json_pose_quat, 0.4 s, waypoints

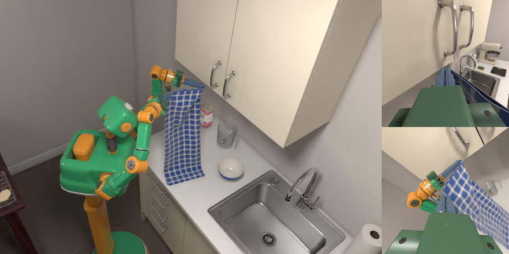R 279 199 570, 25 94 -22, 57 -33 -75, 3. L 414 321 565, 99 -2 -17, -2 -100 0, 2. Camera 493 -1044 1597, -6 72 -69, 99 14 7
{"right": {"position": [0.279, 0.199, 0.570], "rotation": [0.555, -0.764, -0.167, -0.285], "gripper": 0.003}, "left": {"position": [0.414, 0.321, 0.565], "rotation": [0.004, 0.764, -0.006, 0.645], "gripper": 0.002}}

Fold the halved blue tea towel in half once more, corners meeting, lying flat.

{"right": {"position": [0.279, 0.201, 0.570], "gripper": 0.000}, "left": {"position": [0.414, 0.323, 0.565], "rotation": [0.005, 0.763, -0.006, 0.646], "gripper": 0.000}}
